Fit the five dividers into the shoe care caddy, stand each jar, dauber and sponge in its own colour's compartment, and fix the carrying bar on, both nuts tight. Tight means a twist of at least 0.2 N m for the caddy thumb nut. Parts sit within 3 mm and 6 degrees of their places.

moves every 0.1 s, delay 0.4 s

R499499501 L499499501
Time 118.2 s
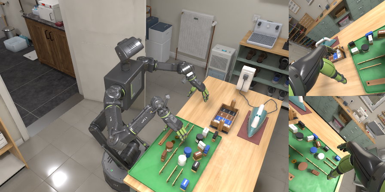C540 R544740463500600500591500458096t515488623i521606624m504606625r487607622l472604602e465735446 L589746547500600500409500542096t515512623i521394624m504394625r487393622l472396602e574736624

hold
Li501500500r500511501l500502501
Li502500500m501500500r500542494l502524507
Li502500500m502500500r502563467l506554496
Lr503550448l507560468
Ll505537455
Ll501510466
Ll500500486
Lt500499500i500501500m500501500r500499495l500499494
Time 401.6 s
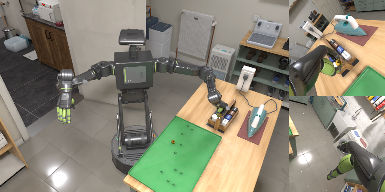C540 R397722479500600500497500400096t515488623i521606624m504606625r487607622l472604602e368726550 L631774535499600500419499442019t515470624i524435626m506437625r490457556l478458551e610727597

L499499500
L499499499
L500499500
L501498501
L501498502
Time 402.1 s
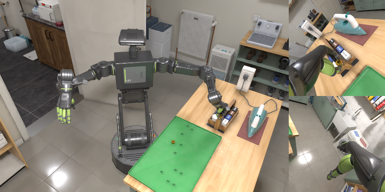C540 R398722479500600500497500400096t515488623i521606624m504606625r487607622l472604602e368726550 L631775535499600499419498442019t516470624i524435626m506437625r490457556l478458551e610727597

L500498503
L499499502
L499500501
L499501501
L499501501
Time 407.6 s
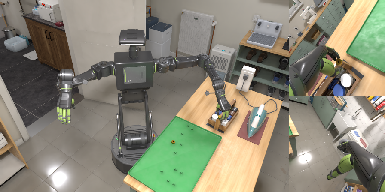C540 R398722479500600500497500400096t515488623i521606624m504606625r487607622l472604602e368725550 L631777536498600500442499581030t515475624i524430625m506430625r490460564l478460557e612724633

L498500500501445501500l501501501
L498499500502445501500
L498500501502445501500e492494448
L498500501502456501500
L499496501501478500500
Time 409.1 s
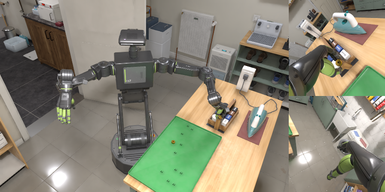C540 R397722479500600500497500400096t515488623i521606624m504606625r487607622l472604602e368725550 L631777535499600499419499442031t515476624i524430625m507430625r490460566l479461560e610729597

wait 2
L500498500
L500498500500499500500t500495500i500505500m500505500
hold
Lt500495500i500505500m500505500
L499499501500502500500t500495500i500505500m500505500
L499499501500509500500t500499500i500501500m500501500
L500499501499527499500t501495499i499503499m499502499l500499499
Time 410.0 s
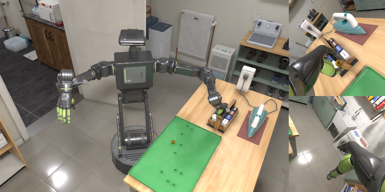C540 R397722479500600500497500400096t515488623i521606624m504606625r487607622l472604602e368725550 L631777534499600499419499441026t515474624i524433625m507433626r490460566l479461560e610729597

L500498501499545499500t501489497i498505498m499504498r500500497l500500498
L500498502499553499500t500491497l501500497
L500498502499554499500t500491497r500500497l501500497
L500497502499554499500t499490497i500505499m500505498r500500497
L500497502499554499500t499488497i500506499r500500497l500500498
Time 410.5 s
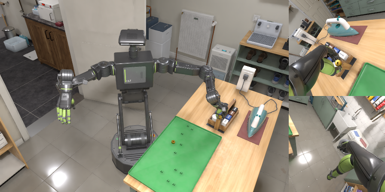C540 R397722479500600500497500400096t515488623i521606624m504606625r487607622l472604602e368725550 L631777534499600500403499477019t516470625i524436625m506437625r490460565l479461559e612729606

L500497502498550499500i499507498r500500497l500500498
L500497502498546500500t499487496i499508497m500507497r500500497l500500498
L500497501499543500500l500499498
L501497501499539500500m500508497r500499498l500499498
L501496501498537500500
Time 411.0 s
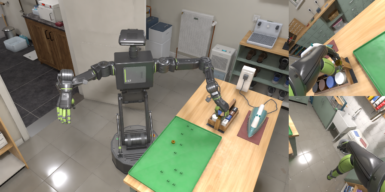C540 R398722479500600500497500400096t515488623i521606624m504606625r487607622l472604602e368725550 L631778535499600501423499564018t516469624i524436626m506437625r490460560l479461555e613726626

L501496501498538500500
L500496501499539500500r499499499l500499499
L500496501499539500500
L500497501499543500500
L500497501499548500500t499489497i498509498r500499499l500499499
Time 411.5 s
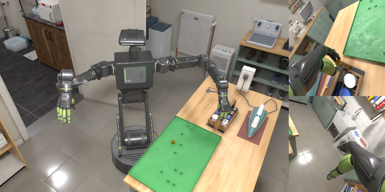C540 R398722479500600500497500400096t515488623i521606624m504606625r487607622l472604602e368725550 L631778535499600500490500599017t516469624i525436625m506437625r491459557l479460552e612724633

L500497500499552500500
L499498500499554500500
L499498501499542501500e489497443
L498498501500525501500t498490497i498508498m500507497r500499500
L499498501501512500500t500495499i499503499m500503499
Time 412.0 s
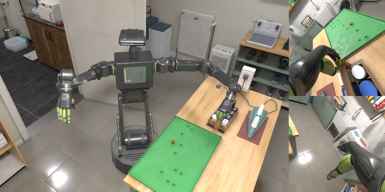C540 R398722479500600500497500400096t515488623i521606624m504606625r487607622l472604602e368725550 L632778535500600500567500574017t516468624i524435625m506436625r490458556l478458551e613727618

L499498502t501500500i500499500m500499500r500501500
L499498502501495500500t501502500i501497500m500497500r500501500
L499498502501486500500t500504500i500495500m500495500
L499498502501472500500t500505500i500494500m500494500r500501502l500501501
L499497501500456500500i500497500r500501506l501502505
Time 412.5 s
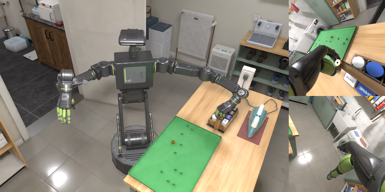C540 R398722479500600500497500400096t515488623i521606624m504606625r487607622l472604602e368725550 L632777535498600499596502528019t515470624i524436626m506437626r490457556l478458550e610728595

L499497502500449501500i500499500m501499500r500501505l500502504
L499497502500449501500l501501506
L498498501500452501500t500501500r500500502
L498498500500456501500r500500502l501501504
L498498500500460500500r500500502l500500502
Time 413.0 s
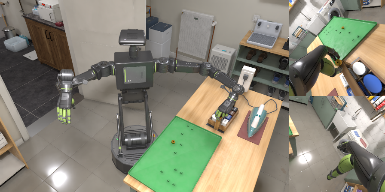C540 R398722480500600500497500400096t515488623i521606624m504606625r487607622l472604602e368725550 L632777535499600500562500579031t515475624i524430626m506429626r490459561l478460554e613727617

L498499500500462500500r500500502l500500501e499499515
L498498501500462501500r500500502
L499498501500462501500r500500502
L499499501500460500500
L499499500500457500500
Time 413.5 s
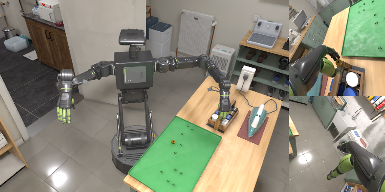C540 R398722479500600500497500400096t515488623i521606624m504606625r487607622l472604602e368725550 L631777535499600501492499600031t515476624i524430626m507430626r490459564l479461559e613724632

L499499499500454500500
L499499500501450501500
L499500500501447501500e502507455
L499500500501445501500
L499499500502445501500e495505447
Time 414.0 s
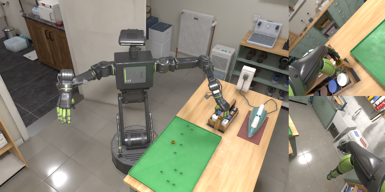C540 R398722479500600500497500400096t515488623i521606624m504606625r487607622l472604602e368725550 L631777535498600499424499566031t515476624i524430626m507430626r490459566l479461559e613725631

L499501501503445502500
L499499501502453501500
L498499502502475501500
L498499502
hold
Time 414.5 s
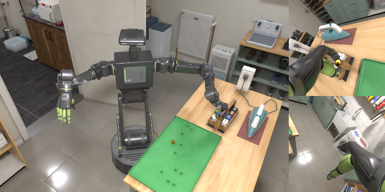C540 R398722479500600500497500400096t515488623i521606624m504606625r487607622l472604602e368725550 L631777534499600498404498471031t515476624i524430626m507430626r490459566l479461559e613729608

L499499502500500500500
hold
hold
Lt500495500i500506500m500506500
L500499500
